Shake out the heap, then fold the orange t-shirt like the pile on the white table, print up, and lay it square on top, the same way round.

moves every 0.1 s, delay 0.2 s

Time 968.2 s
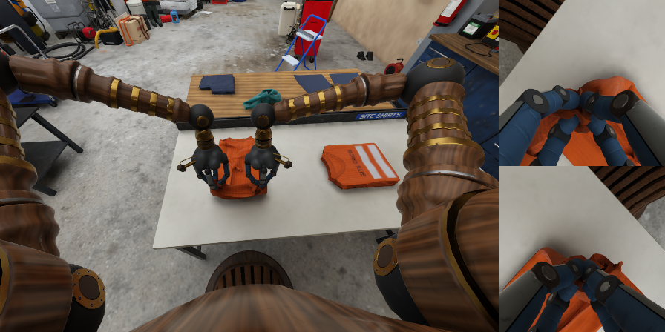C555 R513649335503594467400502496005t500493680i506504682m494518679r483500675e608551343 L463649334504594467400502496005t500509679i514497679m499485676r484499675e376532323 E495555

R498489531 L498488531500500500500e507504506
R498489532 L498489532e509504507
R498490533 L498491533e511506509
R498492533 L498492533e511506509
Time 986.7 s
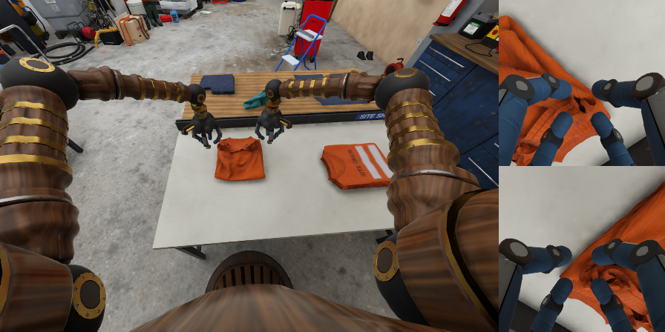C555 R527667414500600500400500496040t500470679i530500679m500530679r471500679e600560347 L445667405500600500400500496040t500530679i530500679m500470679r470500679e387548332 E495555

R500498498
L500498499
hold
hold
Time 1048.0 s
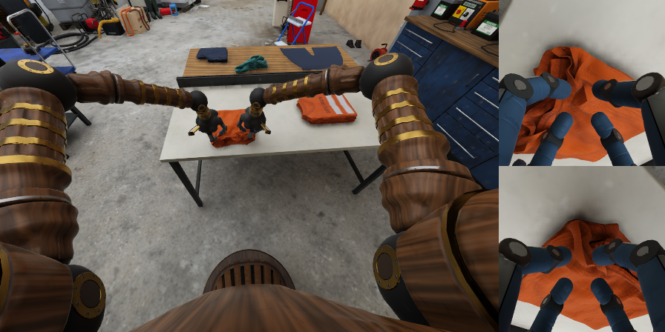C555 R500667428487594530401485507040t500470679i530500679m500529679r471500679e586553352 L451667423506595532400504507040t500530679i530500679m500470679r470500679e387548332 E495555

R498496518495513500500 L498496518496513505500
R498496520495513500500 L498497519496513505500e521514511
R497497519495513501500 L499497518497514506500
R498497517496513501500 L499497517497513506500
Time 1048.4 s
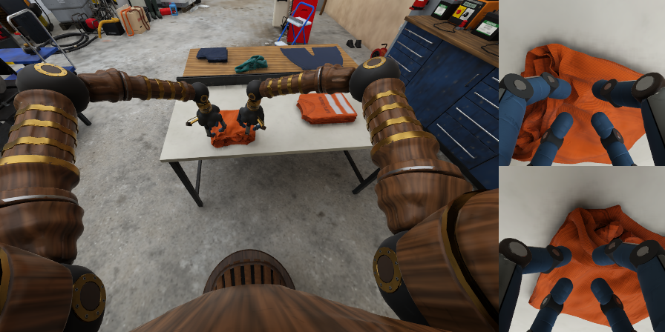C555 R500665433491596525404485525040t500470679i530500679m500529679r471500679e580556353 L450665429504596526403498524040t500530679i530500679m500470679r470500679e390552334 E495555

R499500514497512500500e473513504 L499500514497512505500
R498502512498510500500e473512503 L499502512498511504500
R497506511498509500500 L499506510498510503500
R497509510498509500500 L500509510498509503500
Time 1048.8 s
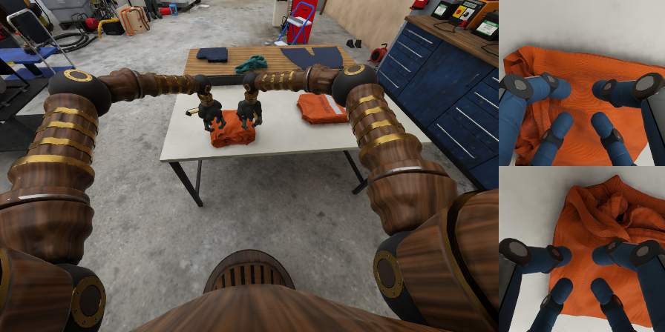C555 R499665442495598519412487545040t500470679i530500679m500529679r471500679e568561355 L449665437501598519411492545040t500530679i530500679m500470679r470500679e400558339 E495555

R498513509498510500500 L500513510499509504500
R497514509499510500500 L501514510499509504500
R499510505499506499500 L501510506499506502500
R500503501
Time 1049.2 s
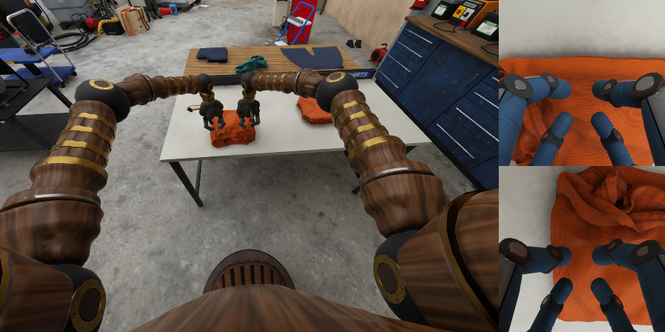C555 R498670447497599516420488558040t500470679i530500679m500529679r471500679e559569355 L449670442499599516419490558040t500530679i530500679m500470679r470500679e409566341 E495555

R500499498501500500500
hold
hold
R500507499 L501508499
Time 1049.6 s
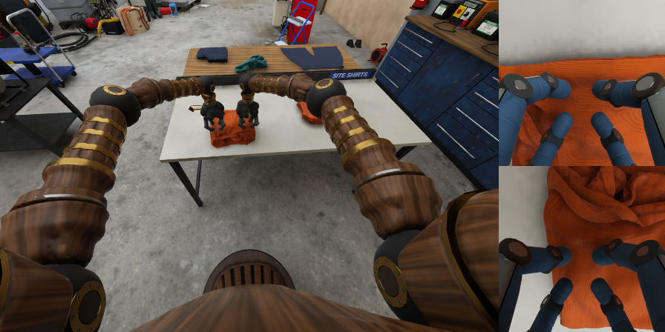C555 R497672448498599515422489561040t500470679i530500679m500529679r471500679e557570355 L449672443499599515422489561040t500530679i530500679m500470679r470500679e410567341 E495555

R500515499 L501516499
R500517499 L501517499e513514501
R501512499 L500512499e512513502
R501508497 L500507498e510512501
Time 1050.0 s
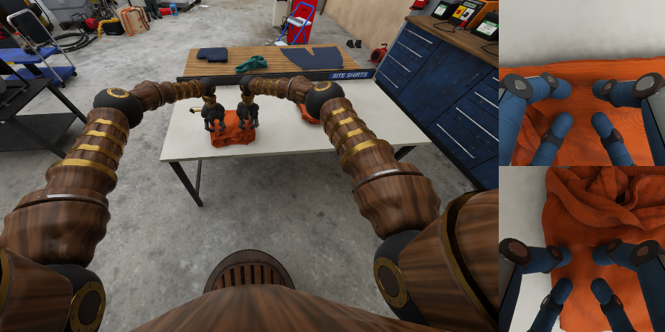C555 R497677448498599515422489561040t500470679i530500679m500529679r471500679e555574354 L449677444499599515421489561040t500530679i530500679m500470679r470500679e412570342 E495555

R501504497 L500504497
R501501496 L500501496
R501501493 L501501493m501500500
R501500492i501499501 L501500492i500500501
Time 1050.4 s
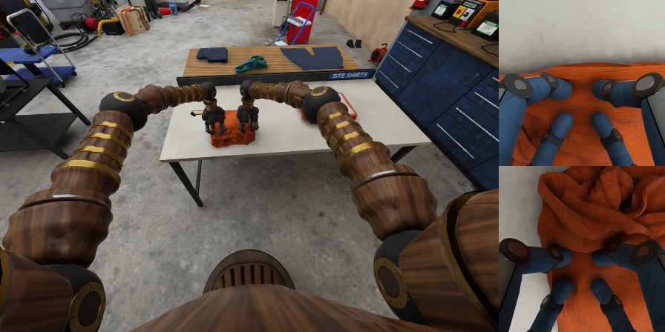C555 R498680448498599516422489561040t500470679i529500678m500529679r471500679e555576354 L449680444499599516421489561040t500530679i530500678m499470679r470500679e412572342 E495555

R501499491 L501500491
R501499489i503499502 L501499490m501499501
R501500488e503498500 L502499489i501499501
R502500488i503498502e503497500 L502500488m501498501
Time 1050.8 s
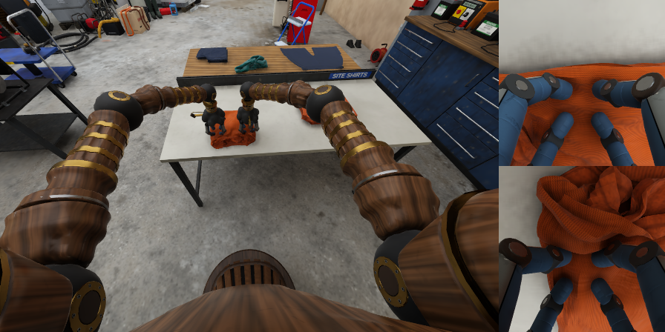C555 R498680445498599516422489561040t500470679i528501678m500530679r471500679e559574355 L450681441498599516421489561039t500530679i529501679m499471678r470500679e409570341 E495555

R503499487t500500501i504498502 L501500487
R502500487 L501499487i502499501
R502501486 L502500487e499497500
R503500484i504498501 L502500486e498498500
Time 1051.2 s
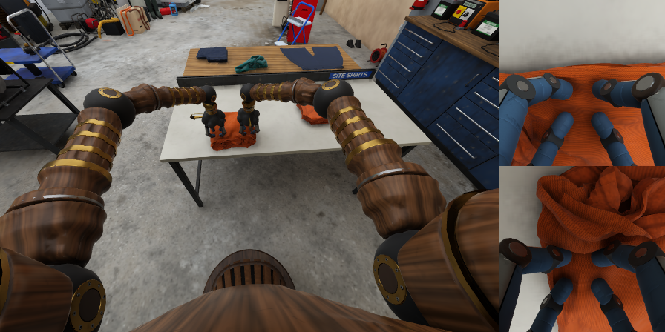C555 R498680440498599516422489561040t500470679i528500679m500530679r471500679e564570355 L450680436498599516421489561039t500530679i529501679m500471679r470500679e404567340 E495555

R503500483t500500499i505498501 L503499485i502499500m502498500e495499498
R502500483 L502500484i502498500e495498498
R502500482 L502500483e495497498
R502500481t500499500i505499502 L502500482i502499501m501498501
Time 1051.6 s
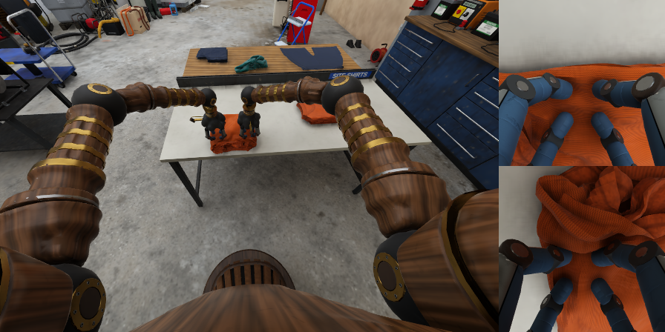C555 R499680435498599516422489561039t500471679i528500678m500530679r471500679e568567355 L451680431498599516421489561040t500530679i529500679m500471679r470500679e402564339 E495555

R503500481 L502499482
R503500480e507496499 L503499481
R503500478e505495500 L503500480m500498501
R503500477e508495499 L503500479
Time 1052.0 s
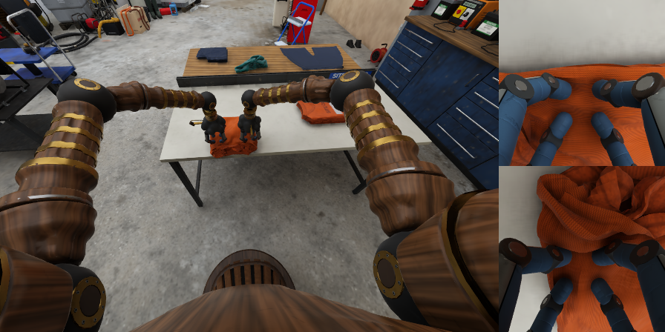C555 R500680426498599516422488561040t500470678i530500678m500530679r471500679e574563354 L452680423498599516421489561040t500530679i530500679m501470679r470500679e397560338 E495555

R503500478e508498499 L503500480
R502500485e503501500 L501500487e499501500
Le501506501
Ri504498502
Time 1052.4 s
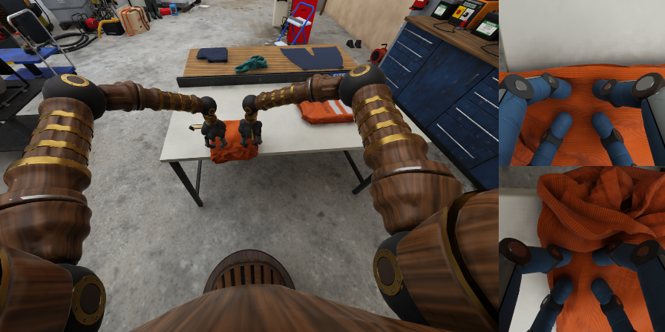C555 R501681418498599516422488561040t500470678i530500679m500530679r471500679e578560354 L453681415498599516421489561041t500530679i530500679m500470679r470500679e394557336 E495555

Lm500499500
hold
hold
hold
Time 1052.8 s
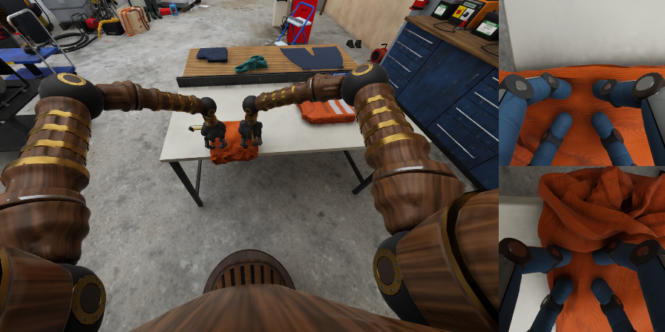C555 R501680417498599516422489561040t500470678i530500679m500530679r471500679e578560354 L453680414498599515421489561040t500530679i530500679m500470679r470500679e393557336 E495555

Li501500500
Ri503499502 Lm500500501
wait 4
Ri504499501
hold
hold
R501501496 L501500497
R501501492 L501500495i502500501
R502500490 L501499494m500499500
R502500490 L501499493
R501500492 Lt500500499
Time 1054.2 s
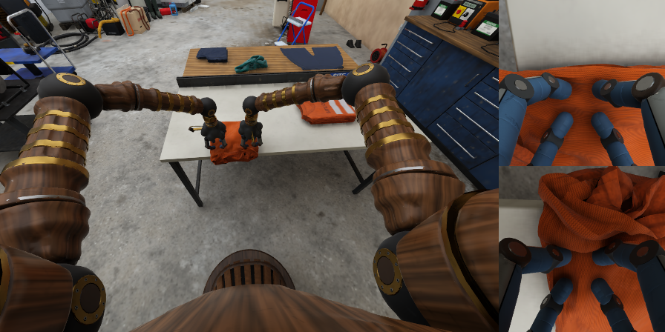C555 R501680415498599516422489561040t500470678i530500679m500530679r471500679e579559353 L453680413499599516421489561040t500530679i530500679m500471679r470500679e393556336 E495555

Li501500501
hold
Lt500500501m501499500
Rt500498500i506498501m500502500r497500500 Lt500502501i504500500m501496500r498500500
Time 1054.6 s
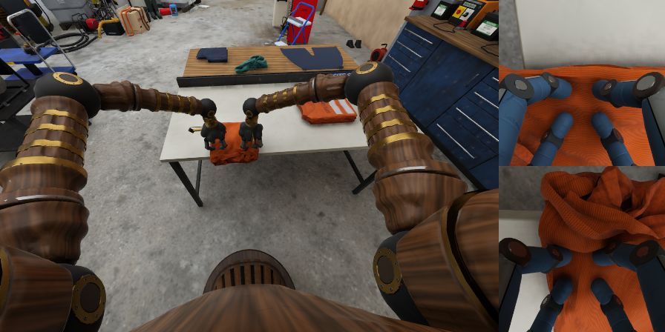C555 R501680413498599516422489561040t500470678i530500679m500530679r471500679e580559353 L453680412498599516421489561040t500530678i530500679m500470679r470500679e392556336 E495555

R501493499501500500500i507498501m500503500 L500492498501500500500
R501484499503500500500e501488499 L500483498503500501500t500502500m500496501r498500500
R501478498504500500500i506499501e502483499 L500479497504500501500i503500501e499485498
R501478496504500501500i500501500e504486498 L500479496504500500500i500499500m499500500e498485498
R501481496504500501500i497501499 L499481497504500500500i499500500e497487497
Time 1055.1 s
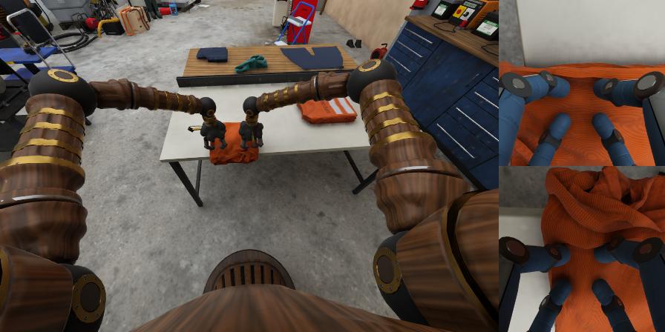C555 R502676413498598518422487561044t500468678i535499679m500532679r468500679e581553352 L453676412498598518422487561045t500532679i533500679m501467679r468500679e391551334 E495555

R501485497504500500500t500497500i498501499m500502500r498500500 L500485497504500501500t500502500i500500499m500499500r498500500
R502488496507499501500t500492501i505501500m500508500r492500500 L500487495507501501500t500508500i506500500m500494500r492500500
R503489494511499502500t500487500i512501500m500513500r487500500 L499489493511502501500t500513500i512500500m500488500r487500500
R503489490513499502500t500484500i516500500m500517500r483500500 L499490489513503501500t500516500i516500500m500484500r484500500e487493492
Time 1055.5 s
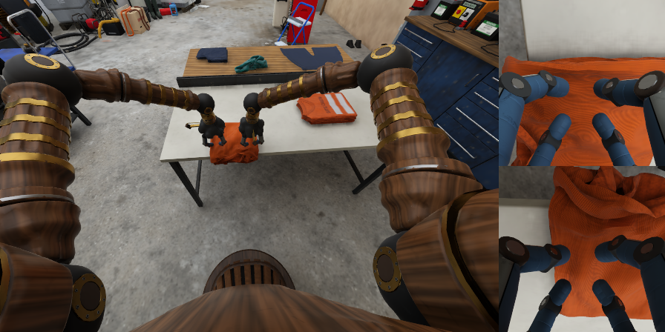C555 R502668412497597525422482560048t500466678i534500679m500533679r467500679e585546351 L453668411497597525422482560048t500533679i533500679m500466679r467500679e389544333 E495555

R503490487514498502500t500488500i513500500m500513500r487500500 L500491485514503501500t500512500i514500500m500486500r487500500e480504490
R504492486514498502500 L500491484514503500500t500507500e480509490
R504493485513498502500 L500492483514502500500i504500500r496500500
R504493483513498502500e513505497 L500494481514502501500
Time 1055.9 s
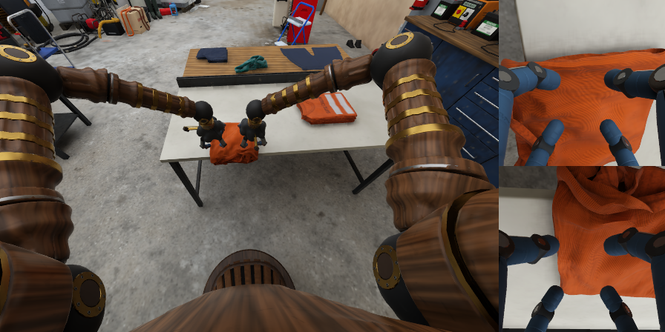C555 R503664409494590543421469553082t500449679i550500679m500550679r450500679e590542349 L452664407497590544425469558081t500551679i550500679m500450679r450500679e381542328 E495555

R505494482514498503500e515509497 L501495480514503501500
R504495482514498503500 L501495479513503501500
R505496481513498502500 L500496479514502501500
R504498481513498502500 L500498480514502501500
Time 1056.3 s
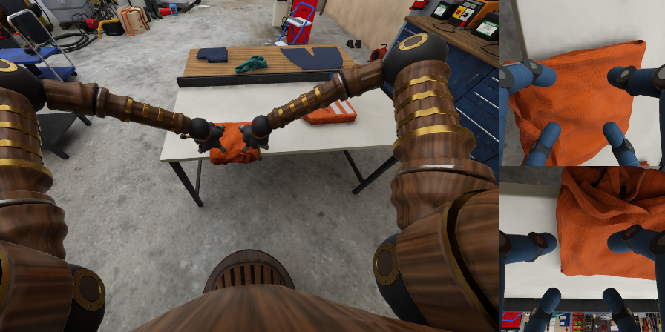C555 R505661403489580558421458544084t500448679i552500679m500552679r448500679e595543348 L452661401498580559427459554085t500552679i552500679m500448679r448500679e375545325 E495555

R504500482514498502500 L501500481514503501500
R504502482514499502500e506529500 L501503480513503501500
R504504481513499502500e505529500 L501505479513502500500
R504507480512499503500e503531500 L500508478512502500500
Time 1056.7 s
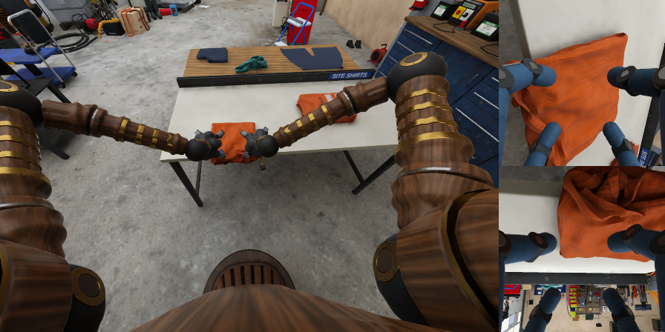C555 R506660395484565575422446530085t500448679i552500679m500552679r448500679e602555347 L453660392501565576430446547085t500552679i552500679m500448679r448500679e367557320 E495555

R504510478512499503500 L501510476512502500500
R504514477512499502500e505545496 L501513476512502500500
R504515477512499502500e512554490 L501515476513502500500
R504517479512499502500e514558485 L501517478513502500500e496544489
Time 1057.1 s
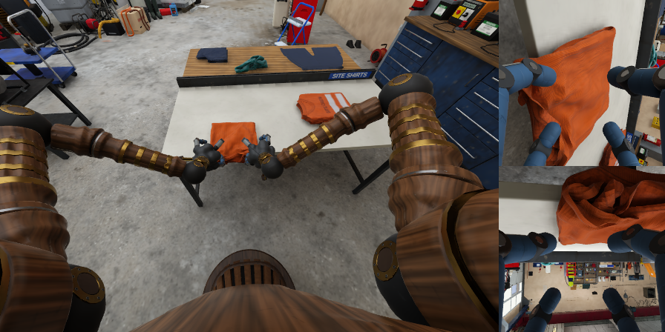C555 R507662387480550584424438519085t500448679i552500679m500552679r448500679e604569346 L453662383504550587430439538085t500552679i552500679m500448679r448500679e364571317 E495555

R504517481512499502500e513557482 L501517480512502500500e492550480
R503517485512499503500e506547484 L501517484512502500500e491552474
R502517489512499503500e503541485 L500517488512502499500e492549472
R501517492510499502500e503537485 L499516492510502499500e498537479
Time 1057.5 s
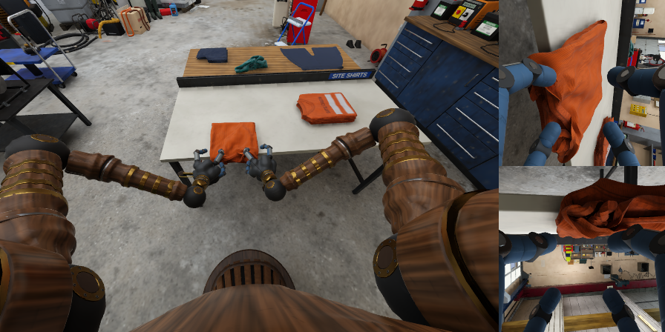C555 R508668379477534591426433506085t500448679i552500679m500552679r448500679e609592339 L454668374507534594431434529085t500552679i552500679m500448679r448500679e360592309 E495555

R502516495508500501500e504532485 L500515495508501500500
R502514497506500501500e505529483 L501514497506500500500
R501515497506499501500e507530480 L502515497506500500500
R501515497506500502500e503526484 L501515497506500499500
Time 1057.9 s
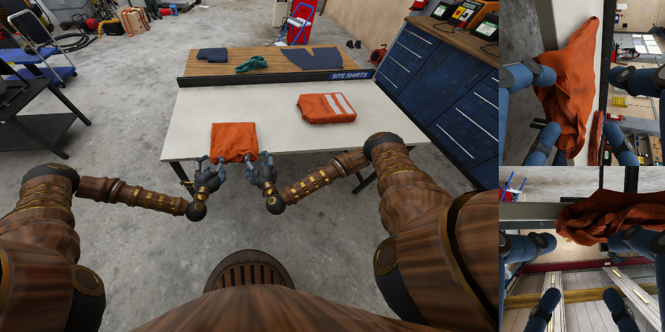C555 R509675377476520595428431496085t500448679i552500679m500552679r448500679e611607332 L454675372509520598431431521085t500552679i552500679m500448679r448500679e361605304 E495555

R500516497505500502500 L500516498506500500500e503524487
R500516498505500501500 L499516499505500500500e500530477
R500516498506500501500 L499516498505500499500e500530474
R500510499 L500510498504500499500e501520483
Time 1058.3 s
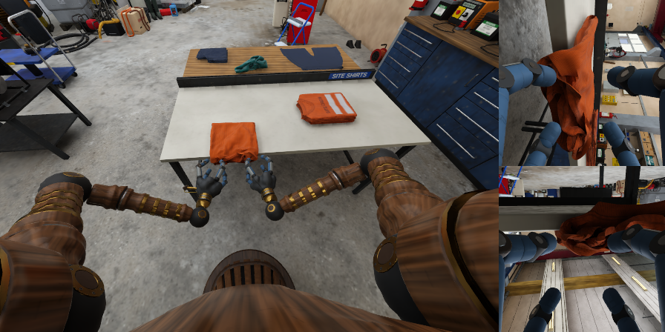C555 R509682376475511596430429490085t500448679i552500679m500552679r448500679e610617327 L454682371509511599431429515085t500552679i552500679m500448679r448500679e362615298 E495555

Le501507494
R501500499500500500500
hold
hold
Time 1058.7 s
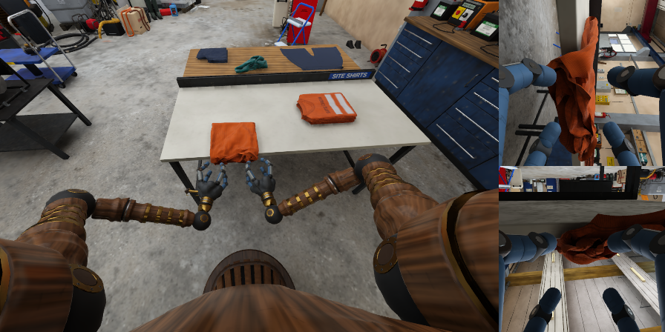C555 R509685376475507597430429487085t500448679i552500679m500552679r448500679e609619326 L454685371509507599430430511085t500552679i552500679m500448679r448500679e363621293 E495555

hold
R500499500
L500500500
R500499500
L500499499
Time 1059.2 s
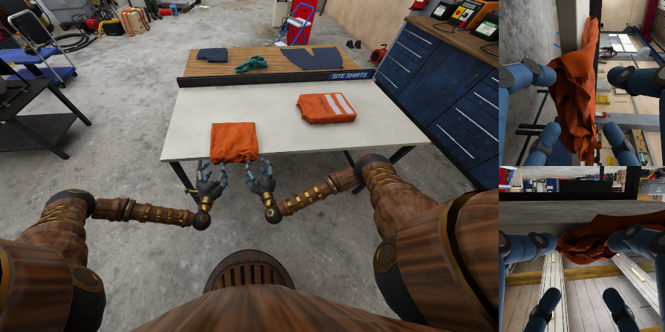C555 R509685376475507597430429487085t500448679i552500679m500552679r448500679e608619326 L454685371509507599430430511085t500552679i552500679m500448679r448500679e363621293 E495555

hold
hold
R500500499501500500500t500496500i504500500m500504500r496500500 L501501499t500504500i504500500m500496500r496500500
R499501499t500490500i509500500m500510500r490500500 L502503500501499500500t500510500i510500500m500490500r490500500
R499501499501501501500t500486500i514500500m500515500r485500500 L503504500502499500500t500515500i515500500m500485500r485500500
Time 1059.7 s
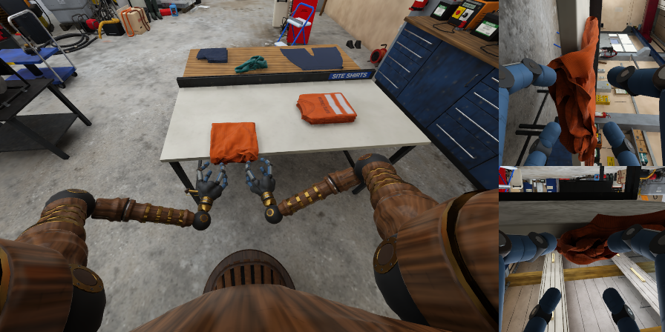C555 R509685376475506597430430487086t500447679i553500679m500553679r447500679e608620326 L454686371509507599430430511087t500553679i553500679m500447679r447500679e363621293 E495555

R499501500502501501500t500484500i517500500m500517500r483500500 L503504500502499500500t500517500i517500500m500483500r483500500
R499502500502501500500t500484500i517500500m500516500r484500500e499510494 L502503500502499500500t500515500i516500500m500484500r484500500
R499502500502501500500m500511500r489500500e502512490 L502503500502499500500
R499501500e503512489 L502503500502498500500
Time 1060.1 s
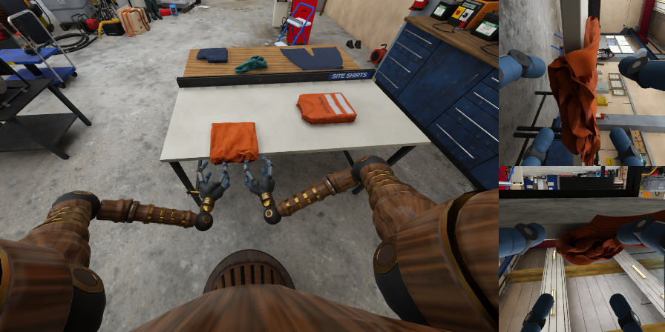C555 R508686376476504597431429486124t500428679i571500679m500571679r429500679e607622325 L455687372508504600430430508125t500573679i572500679m500428679r428500679e365624293 E495555

R498501500501501501500e502511490 L502502501
R499501500502501501500e499509493 L502503501501499500500
R499501500502501500500 L502503501502499500500
R499501501501501500500 L503502500
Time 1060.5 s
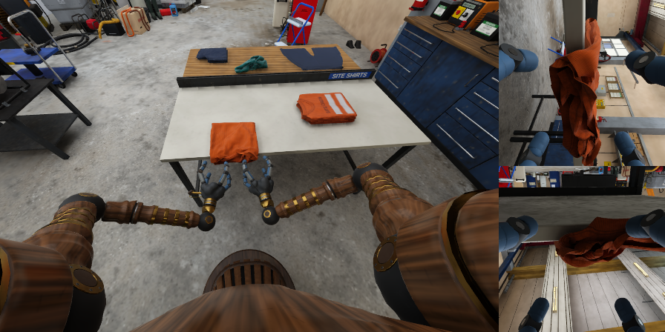C555 R508687377478502597431429485135t500423679i577500679m500577679r423500679e608627321 L455689372506502600429429505134t500577679i577500679m500423679r423500679e368627293 E495555

R498500501501501500500 L502501501501499500500
R498500501502501500500 L501502501502499500500
R499501501 L502502501502499500500
R499500502502501501500 L502501502501499500500
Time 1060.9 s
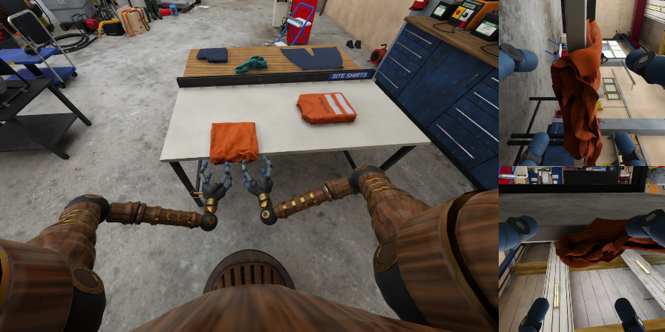C555 R507687377479500598431430485135t500423679i577500679m500577679r423500679e606629320 L456690373504499600429429502134t500577679i577500679m500423679r423500679e370629293 E495555

R499500502 L501500502501498500500
R499500501501501500500 L501500502502498500500
R499499502501501500500 L502500502
R498499503 L502500503
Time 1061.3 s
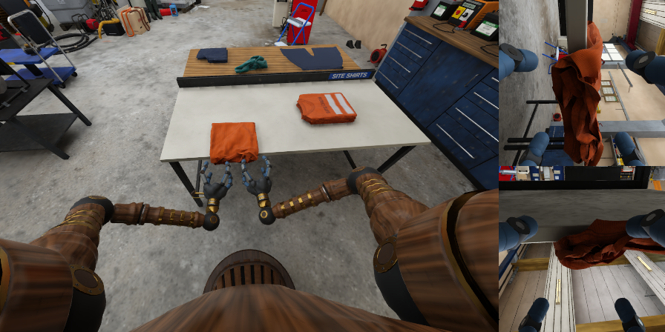C555 R506688378480498598431429484135t500423679i577500679m500577679r423500679e605630320 L457690374502497600429429499134t500577679i577500679m500423679r423500679e372632292 E495555

R498500504 L501499505
R498500506 L500499507
R498499509 L500499509
R498499511 L500499511
